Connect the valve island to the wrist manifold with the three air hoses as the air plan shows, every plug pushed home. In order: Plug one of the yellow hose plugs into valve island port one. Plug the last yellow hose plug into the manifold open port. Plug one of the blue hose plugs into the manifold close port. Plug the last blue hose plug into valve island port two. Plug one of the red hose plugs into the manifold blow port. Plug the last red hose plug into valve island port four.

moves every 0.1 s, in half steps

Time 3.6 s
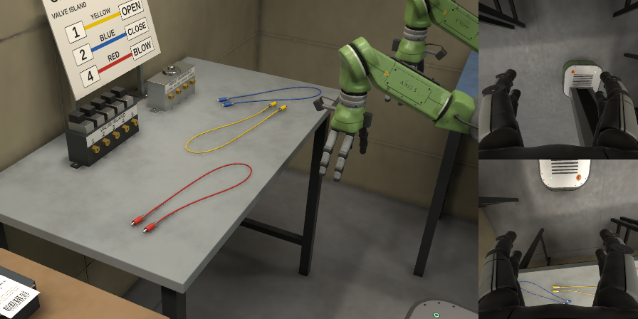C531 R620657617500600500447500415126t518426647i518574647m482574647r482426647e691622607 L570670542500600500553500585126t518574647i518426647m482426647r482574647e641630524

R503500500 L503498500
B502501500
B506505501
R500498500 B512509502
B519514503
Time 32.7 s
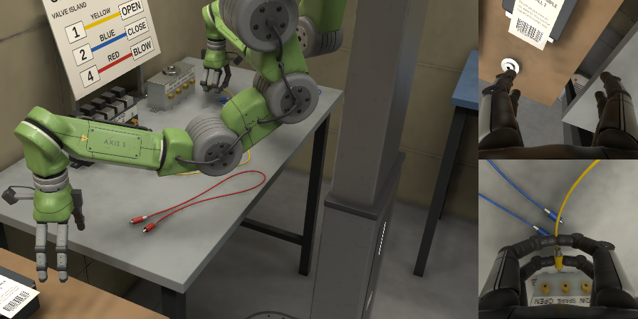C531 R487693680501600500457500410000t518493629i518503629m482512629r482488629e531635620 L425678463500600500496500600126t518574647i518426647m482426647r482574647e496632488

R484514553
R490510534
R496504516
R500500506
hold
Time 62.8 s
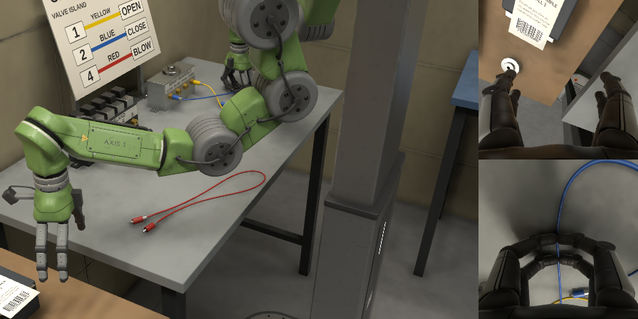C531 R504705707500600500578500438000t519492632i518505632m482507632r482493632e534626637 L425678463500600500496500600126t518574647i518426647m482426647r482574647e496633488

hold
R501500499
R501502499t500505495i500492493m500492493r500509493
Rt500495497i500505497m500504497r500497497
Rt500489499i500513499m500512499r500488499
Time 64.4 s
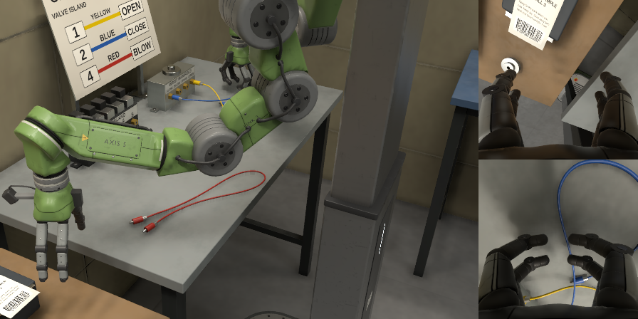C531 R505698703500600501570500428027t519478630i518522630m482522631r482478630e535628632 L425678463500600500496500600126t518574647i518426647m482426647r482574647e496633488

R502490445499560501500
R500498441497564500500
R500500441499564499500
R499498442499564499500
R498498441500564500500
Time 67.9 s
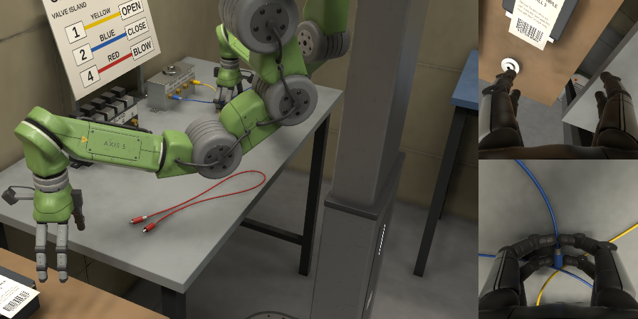C531 R498705675500600500460500408000t519491631i518507631m482514630r482485631e539643610 L425678463500600500496500600126t518574647i518426647m482426647r482574647e495634488

Rt500504497i500492496m500493497r500508497
Rt500509493i500485490m500485492r500515492
Rt500513490i500479484m500480487r500521487
Rm500481488r500519488
hold
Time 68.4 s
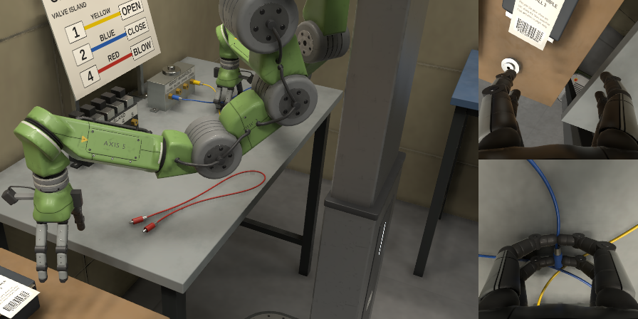C531 R498706675500600500460500408000t519492630i518505630m482511629r482488629e539643610 L425678463500600500496500600126t518574647i518426647m482426647r482574647e495634488

Ri500481487
R506500497
R514496494
R526490489
R537486483
R540482480
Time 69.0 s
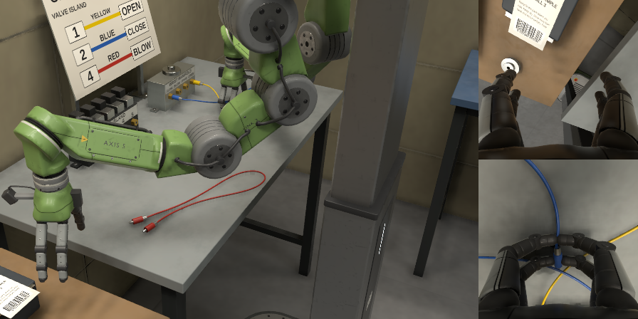C531 R501704673500600500460500408000t519492630i518505630m482511629r482488629e542644606 L425678463500600500496500600126t518574647i518426647m482426647r482574647e495634488

R527466479
R508452477
R484454461497500500500
R466466442
R451476423496500502500
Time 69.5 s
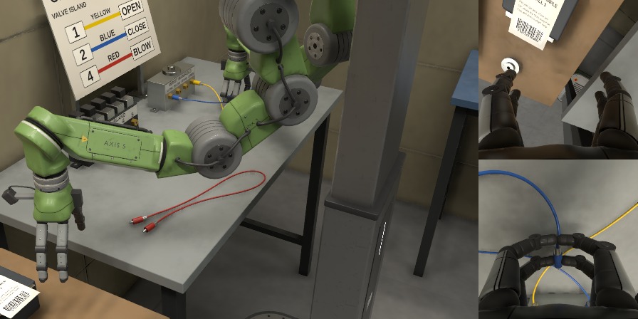C531 R502694663500600500460500408000t519492630i518505630m482511629r482488629e545643600 L425678463500600500496500600126t518574647i518426647m482426647r482574647e495634488

R441484408493500502500
R436488401492500503500
R433488398492502503500
R436490398492502503500
R436492398492500503500
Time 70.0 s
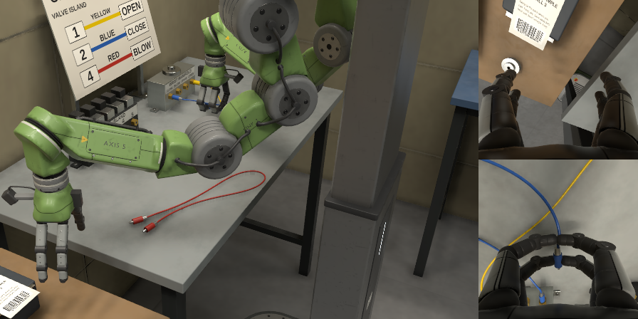C531 R486691637498600495459495409000t519492630i518505630m482511629r482488629e545643593 L425678463500600500496500600126t518574647i518426647m482426647r482574647e495634488

R436494398490500505500
R435496399490500505500
R436498398489502506500
R436498398489502506500
R436500398489500506500
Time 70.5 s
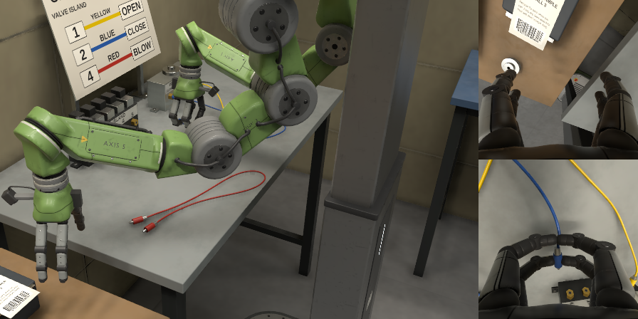C531 R468690610495599488459487410000t519493630i518505630m482511629r482488629e542645590 L425678463500600500496500600126t518574647i518426647m482426647r482574647e495634488

R435500399489500506500
R436500398488500508500
R434500401488500508500
R430504419489502506500
R428510442490502505500
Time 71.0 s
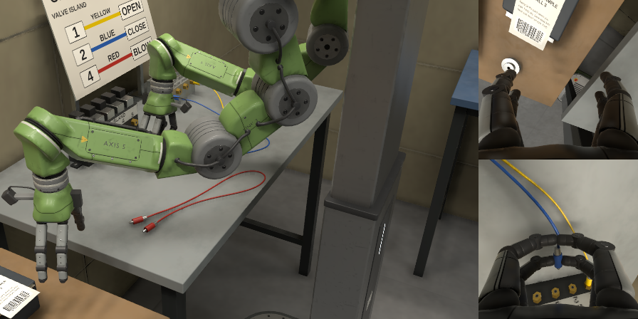C531 R450691584491597479459477412000t519493629i518504629m482511629r482488629e531646588 L425678463500600500496500600126t518574647i518426647m482426647r482574647e495634488

R427516479
R431520510
R447518519
R465512517
R484506512
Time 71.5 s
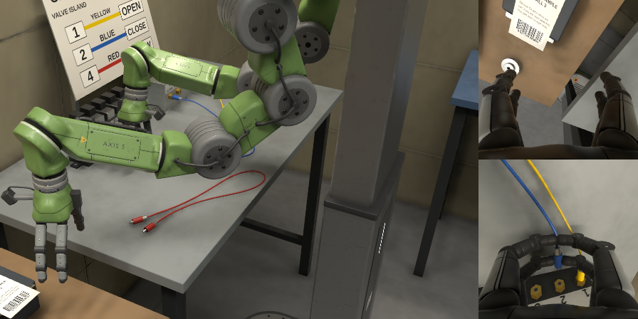C531 R435696583490597477459475412000t519493629i518504629m482511629r482488629e517642589 L425679463500600500496500600126t518574647i518426647m482426647r482574647e495634488

R493500507
hold
Ri500482487
hold
R501500501
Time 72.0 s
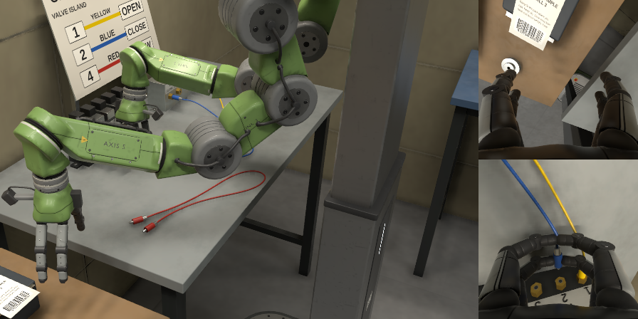C531 R433696584489597477459474412000t519493629i518504629m482511629r482488629e517642590 L425678463500600500496500600126t518574647i518426647m482426647r482574647e495634488

R499500501
R487498505
R476498508500502500500
R474500511
R474500511
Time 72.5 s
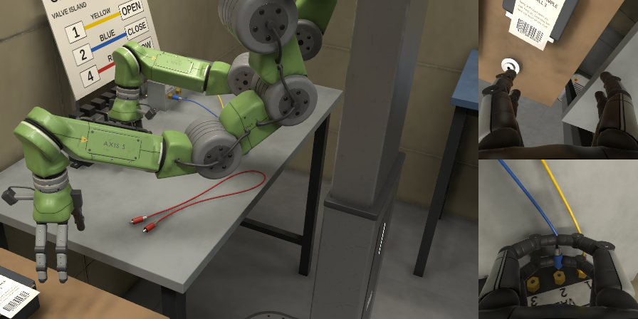C531 R429696585490597477458475413000t519493629i518504629m482511629r482488629e512640590 L425678463500600500496500600126t518574647i518426647m482426647r482574647e495634488

R479498511
R482496511
R482496511
R481496512
R475496515i500482487
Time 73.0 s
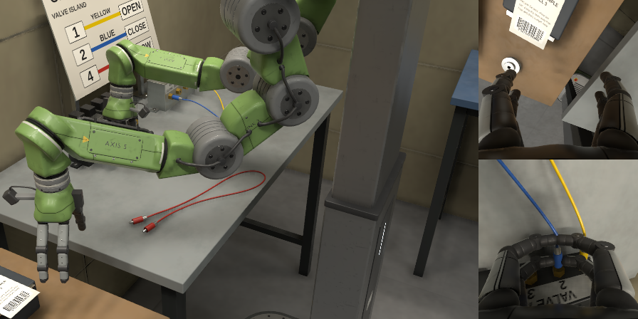C531 R424696587490597477458474413000t519493629i518504629m482511629r482488629e507637592 L426678462500600500496500600126t518574647i518426647m482426647r482574647e495634488

R471496517500500503500
R472494515
R481496512
R486496509
R495498506
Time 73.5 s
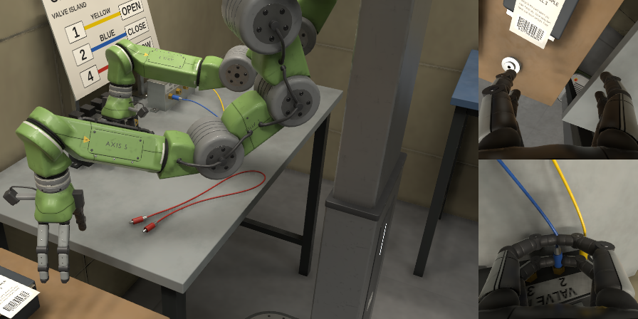C531 R423696588489597477458474413000t519493629i518504629m482511629r482488629e506636592 L426678462500600500496500600126t518574647i518426647m482426647r482574647e495634488

R501498501
R506500500
R506500500
hold
hold
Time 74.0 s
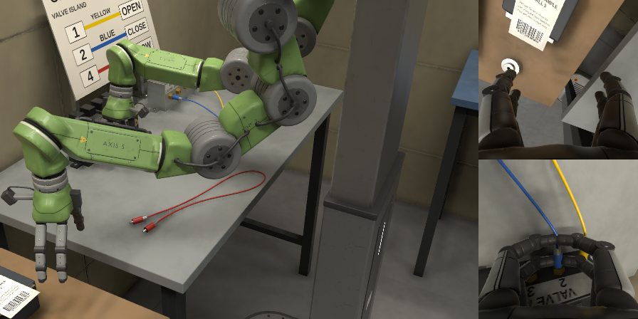C531 R424696587488597477458474413000t519493629i518504629m482511629r482488629e508637592 L425678463500600500496500600126t518574647i518426647m482426647r482574647e495634488

hold
hold
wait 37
R503500500
R501500501t499508494i500487491m500486492r500515492
Rt500498499i500501498m500497498r500505498
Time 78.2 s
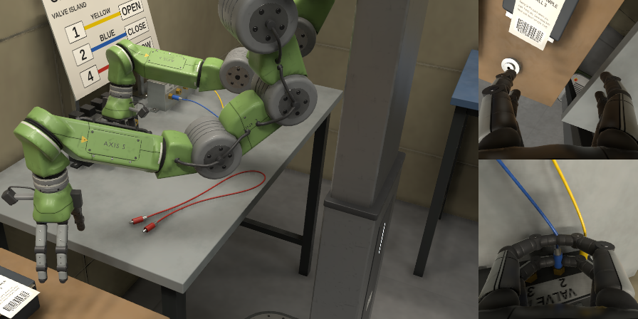C531 R424696587489597477458474413000t519493629i518504629m482511629r482488629e507637592 L425678463500600500496500600126t518574647i518426647m482426647r482574647e495634488

R501496501t500489502i500513501m500506501r500495501
R507482504t500488503i500516502m500508502r500493502
R517468502501500499500t500489501i500516501m500508502r500493501
R535462491506500497500t500496500i500508501m500505501
R554466474511498494500t500500499i500501500m500501500r500499500
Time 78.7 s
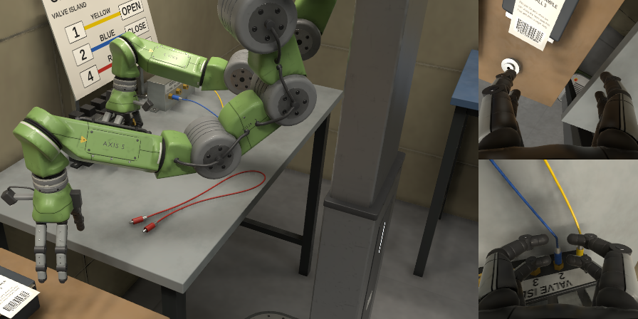C531 R428690587490597480458477412025t519480631i518521631m482520631r482480631e510638591 L425679463500600500496500600126t518574647i518426647m482426647r482574647e495634488

R570478450518494492500t500498500i500502500m500503500r500497500
R576490429519484491500m500502500r500498500
R564500410517470491500t500498500i500502500
R545504398511456494500
R534508395508448497500
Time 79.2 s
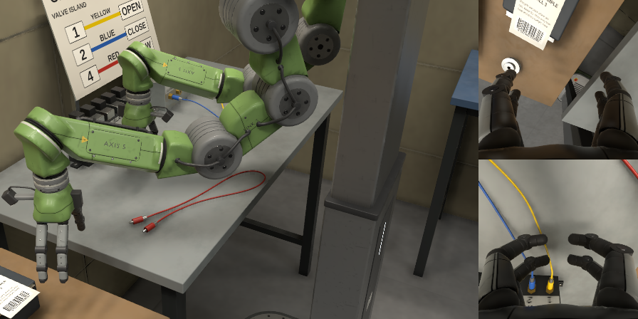C531 R444689568497600492476492403028t519478631i518522631m482522631r482478631e520641581 L425678462500600500496500600126t518574647i518426647m482426647r482574647e495634488

R530508394506446497500
R528508393504444498500
R528508393504444501500
R528508395504446501500
R527508397504448501500
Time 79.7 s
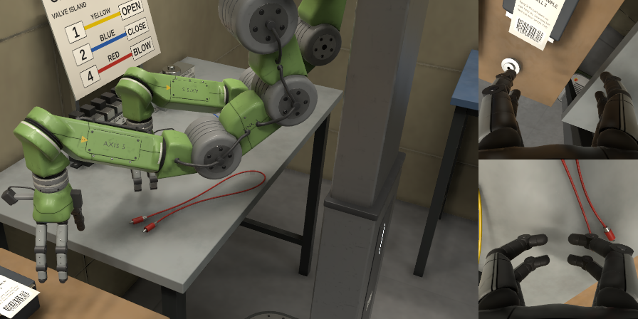C531 R451691536501600499532498405028t519478631i518522631m482522631r482478631e521640570 L425678463500600500496500600126t518574647i518426647m482426647r482574647e495634488

R522506406501452501500
R519508420501458501500
R513516450500474503500
R508522477499488501500
R504518496
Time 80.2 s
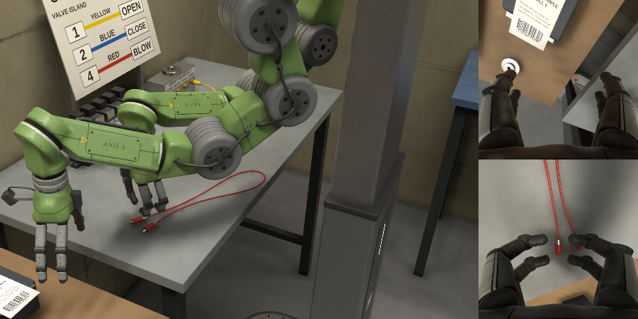C531 R455696521500600501556500417028t519478631i518522631m482522631r482478631e520639563 L425679462500600500496500600126t518574647i518426647m482426647r482574647e495634488

R503506500
R501502501499500501500
hold
hold
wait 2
R503498503
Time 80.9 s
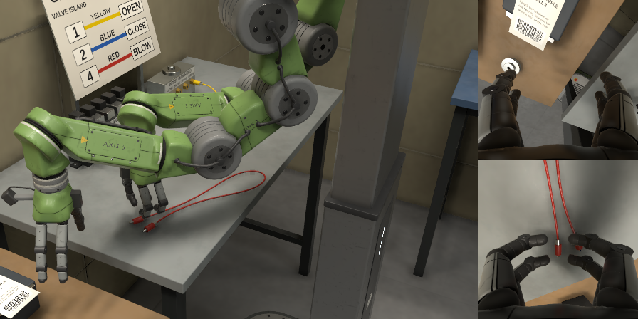C531 R454696521500600500556500417028t519478631i518522631m482522631r482478631e520639563 L425678462500600500496500600126t518574647i518426647m482426647r482574647e495634488

R504498504
hold
hold
hold
R499512501
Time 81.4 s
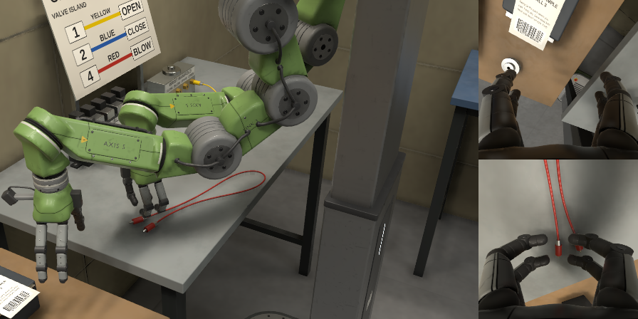C531 R455697522500600500556500417028t519478631i518522631m482522631r482478631e520639563 L425678463500600500496500600126t518574647i518426647m482426647r482574647e495634488

R496528502t500504500i500497500m500497500r500503500
R493530505t500503499i500497499m500497499r500503499
R492526509500502500500t500507497i500491496m500491496r500509496
R489516515500506500500t500499500i500499500m500499500r500501500
R490508520500510500500t500504498i500493497m500493497r500507497
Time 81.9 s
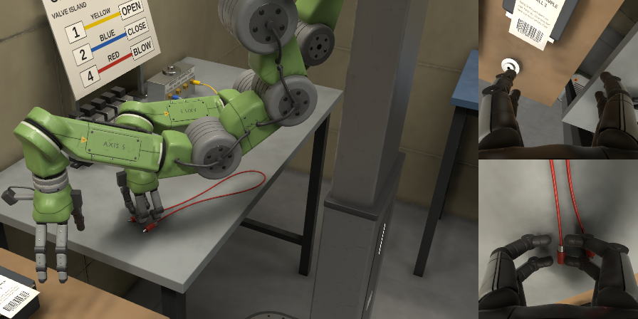C531 R452703524501600500553500415018t519482630i518516629m482516629r482484629e518639563 L425678463500600500496500600126t518574647i518426647m482426647r482574647e495634488

R490504520499512501500t500499501i500502502m500502502r500498502
R491504519499510501500t500502499i500496499m500496499r500504499
R494510516500508500500t500499501i500503502m500503502r500497502
R496512510t500499501
R499508504501502501500
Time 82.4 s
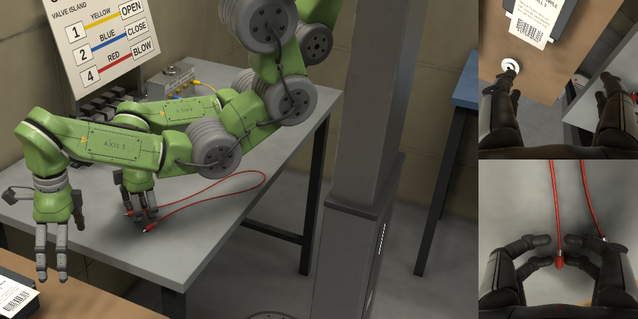C531 R449706527501600500547500412017t519483630i518516630m482516630r482484630e517640564 L425678463500600500496500600126t518574647i518426647m482426647r482574647e495634488

hold
Ri500501501m500501501
R504502501r500499501
Rt500505501i500496501m500496501r500504501
hold
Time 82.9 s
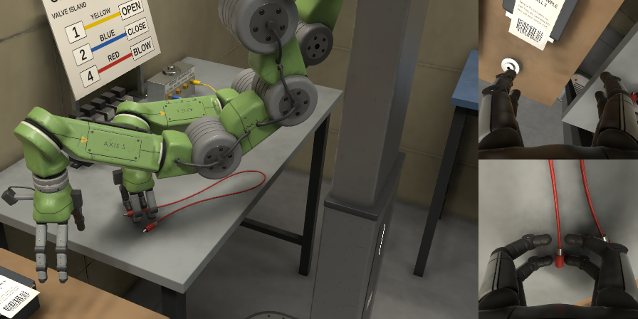C531 R449705527500600500547500412014t519485630i518515630m482515630r482484630e517640564 L425678463500600500496500600126t518574647i518426647m482426647r482574647e495634488

R504502501500500500500i500495500m500495500r500505500
Rt500503500i500495500m500495500r500505500
Rt500503500i500495500m500501500r500499500
Rt500503500i500495500m500501500r500499500
Rt500503500i500495500
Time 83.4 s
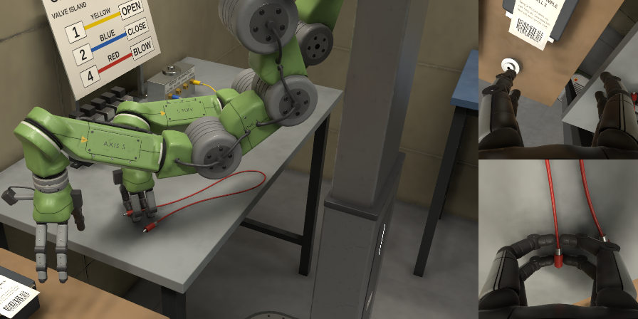C531 R449705527500600500547500411002t519490631i518509631m482514631r482486631e517640564 L425678463500600500496500600126t518574647i518426647m482426647r482574647e495634488

Rt500504500i500495500
Ri500495500
Rt500504500i500495500
Rt500502498i500496497m500496498r500504498
Rt500507495i500488492m500488494r500512494
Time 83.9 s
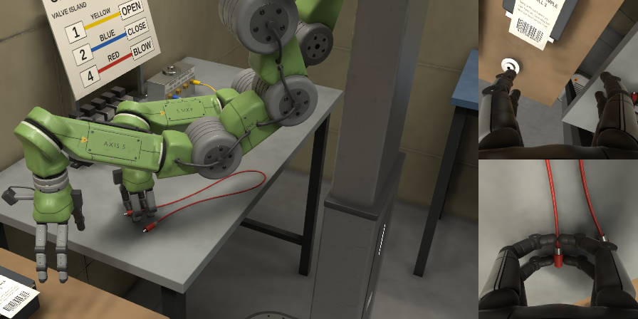C531 R449705527500600500547500411000t519492631i518507631m482514631r482486631e517639564 L425678463500600500496500600126t518574647i518426647m482426647r482574647e495634488

Rt500512491i500481487m500481489r500519489
Rt500513491i500480486m500481488r500520488
Rr500519488
hold
hold
hold
hold
Rm500482489
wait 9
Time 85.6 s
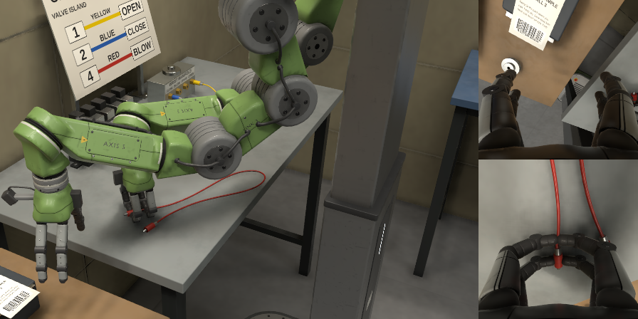C531 R449706527500600500547500412000t519493630i518505630m482511629r482488629e517640564 L425678463500600500496500600126t518574647i518426647m482426647r482574647e495634488

R503482503
R503462506
R506448517497504500500
R513450536499508499500
R523464567499512499500
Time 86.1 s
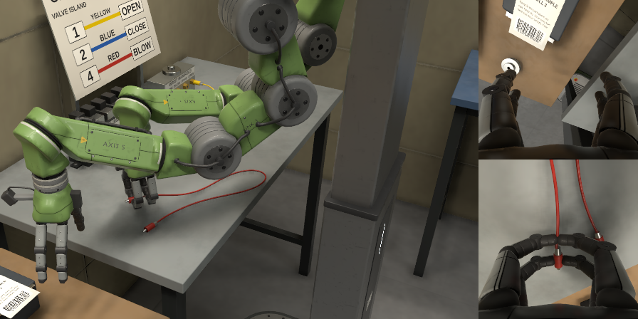C531 R450697531500600499544499410000t519493630i518505630m482511629r482488629e519640567 L425679462500600500496500600126t518574647i518426647m482426647r482574647e495634488

R531478594499518499500
R534488610497522497500
R536488615497522497500
R536488615497522497500
R536490615497522497500i500481487
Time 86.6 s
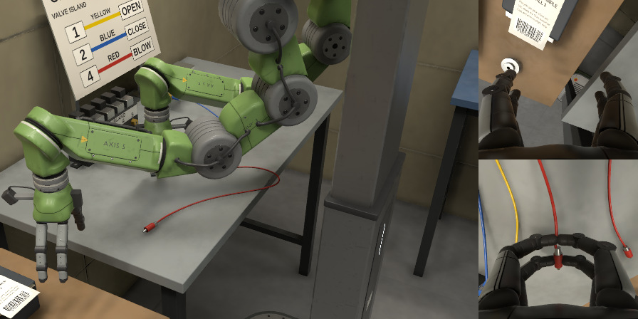C531 R459692559501600495527496404000t519494630i518505630m482511629r482488629e532644580 L425678463500600500496500600126t518574647i518426647m482426647r482574647e495634488

R536490615497522497500
R535490616497524497500
R535490616497524497500
R536492617496522499500
R536496617496522499500
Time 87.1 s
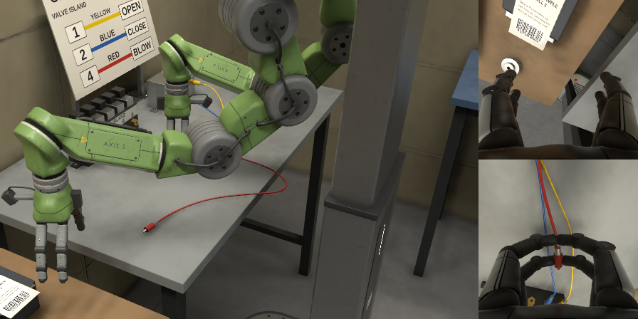C531 R468690590500600490506490401000t519494629i518504629m482511629r482488629e542645587 L425678463500600500496500600126t518574647i518426647m482426647r482574647e495634488

R535498616496522499500
R535500616494522500500
R535500619494524500500
R536502617494524500500
R535502616494522500500
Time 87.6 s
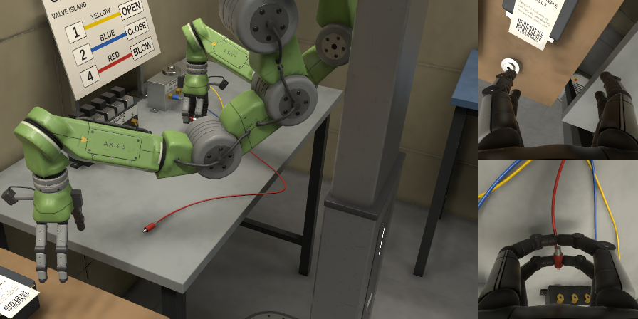C531 R475690617498599484487484402000t519494629i518504629m482511629r482488629e543644592 L425678463500600500496500600126t518574647i518426647m482426647r482574647e495634488

R535500616494522500500
R533498618494522500500
R535500619496522502500e481478556 Le500502500
R532502616494522503500
R519504607494520503500
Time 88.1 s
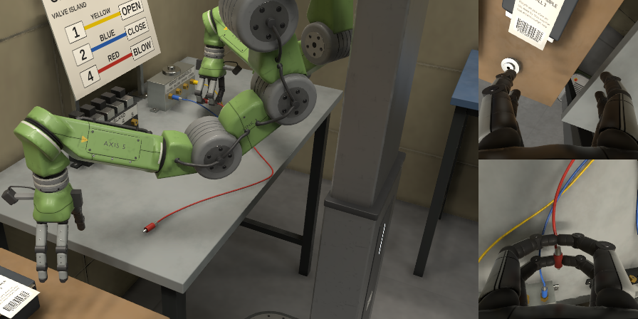C531 R483690648493597478468477408000t519494629i518504629m482511629r482488629e538639606 L425678463500600500496500600126t518574647i518426647m482426647r482574647e495634488

R500510598496518502500
R471516576500512500500
R451522553
R452518532
R464512518
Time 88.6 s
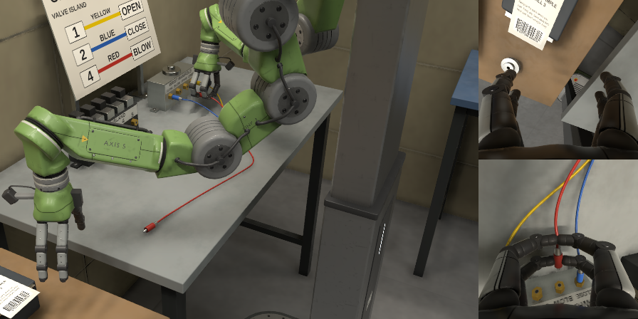C531 R477695669490596476459474413000t519494629i518504629m482511629r482488629e528635622 L425678463500600500496500600126t518574647i518426647m482426647r482574647e495634488

R479506508
hold
R500498500
R500498500
hold
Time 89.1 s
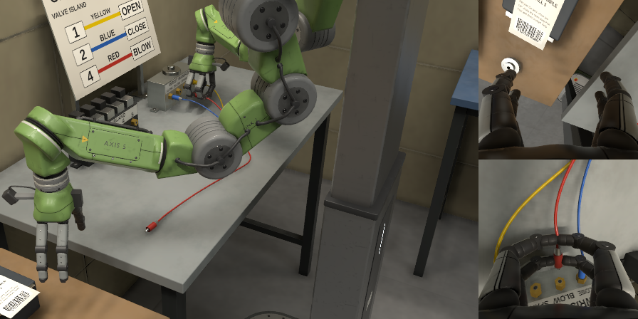C531 R474696670490597477459474413000t519494629i518504629m482511629r482488629e527634623 L425678463500600500496500600126t518574647i518426647m482426647r482574647e495634488

hold
hold
hold
hold
R503498497
hold
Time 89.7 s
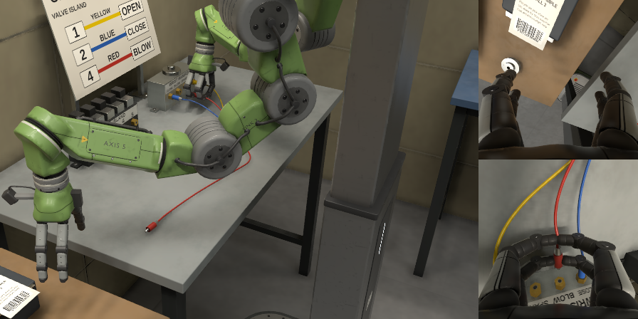C531 R474696670490597477459475413000t519494629i518504629m482511629r482488629e527634623 L425678463500600500496500600126t518574647i518426647m482426647r482574647e495634488

hold
hold
R487500505
R475500510499502501500
R471498511
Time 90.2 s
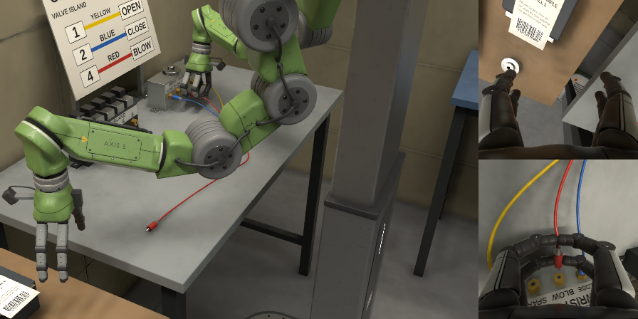C531 R470696671489596476458474413000t519494629i518504629m482511629r482488629e525633625 L425678463500600500496500600126t518574647i518426647m482426647r482574647e495634488

R475498510
R479496508
R482496508
R482496508
R481496509
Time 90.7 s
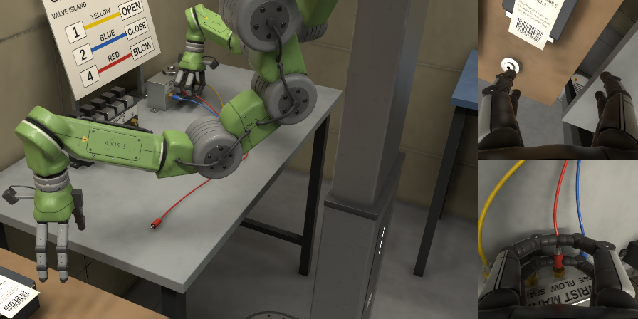C531 R465696673489596476458474413000t519494629i518504629m482511629r482488629e520629629 L425678463500600500496500600126t518574647i518426647m482426647r482574647e495634488

R475494512
R471494514
R475494512
hold
R489496506r500519489
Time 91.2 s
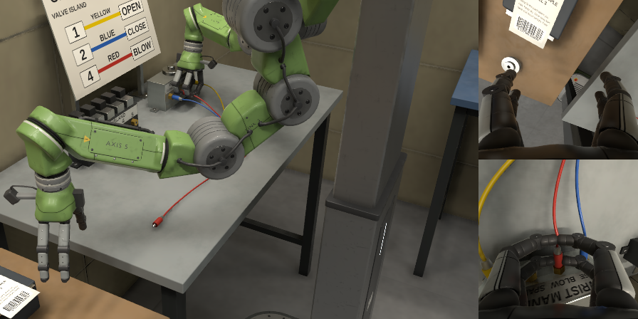C531 R464696674489596476457473413000t519494629i518504629m482511629r482488629e518627631 L426678463500600500496500600126t518574647i518426647m482426647r482574647e495634488

R496496502
R501498499
R507498495
hold
R504498496
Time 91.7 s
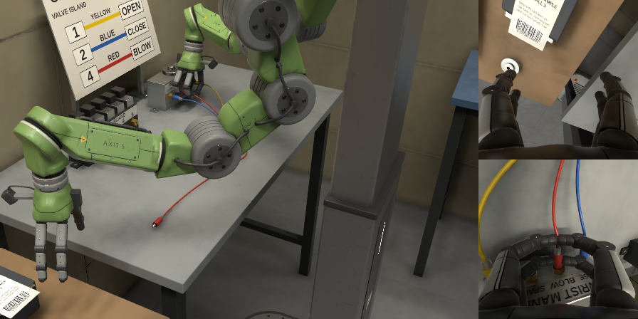C531 R464696674489597476458474413000t519494629i518504629m482511629r482488629e520629629 L425678463500600500496500600126t518574647i518426647m482426647r482574647e495634488

hold
hold
R500498497
R499498499t500506495i500489492m500488493r500514492
R499498499t500495499i500503498m500499498r500502498
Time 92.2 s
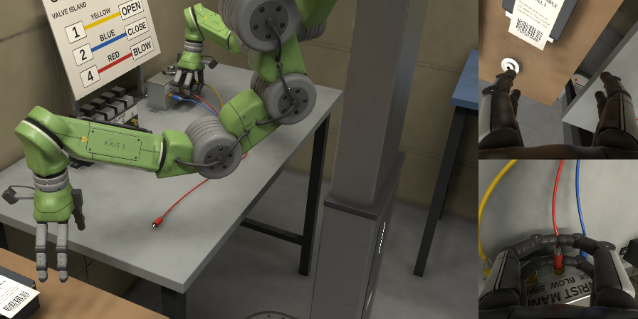C531 R464696674489596476458474413000t519493629i518504629m482511629r482488630e520629629 L425678463500600500496500600126t518574647i518426647m482426647r482574647e495634488

R500496500t500488502i500513501m500507501r500494501
R507480501t500487503i500516502m500508501r500493501
R517464499503500500500t499489502i500515502m500508502r500493501
R538462489508500497500t500496500i500506501m500504501r500497501
R557468468512498492500t500500499i500501500m500501500
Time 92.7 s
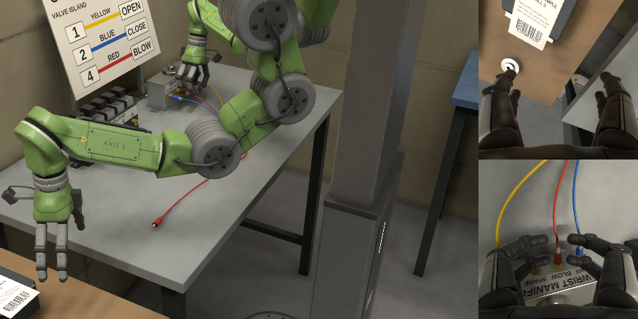C531 R469690673490598481458478412025t518479631i518520631m482520631r482480631e523630626 L425678463500600500496500600126t518574647i518426647m482426647r482574647e495634488

R567480439517492491500t500499500i500502500m500502500r500498500
R564490412518486489500i500502500
R538498394512476492500t500498500
R509502384507466495500
R494506380503462497500
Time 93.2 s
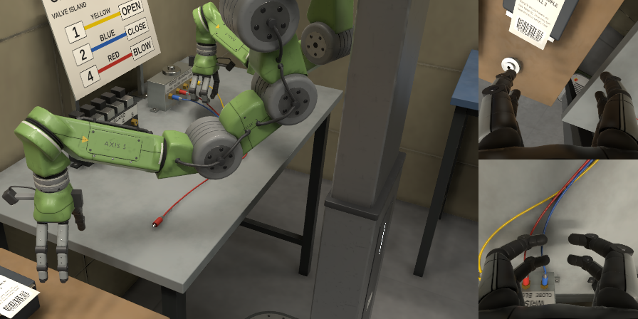C531 R479688648497600492476492403028t519478631i518522631m482522631r482478631e536640604 L425678463500600500496500600126t518574647i518426647m482426647r482574647e495634488

R489506382500460497500
R489506382500460497500
R491506380500462500500
R489504379500462500500
R489504379500460500500
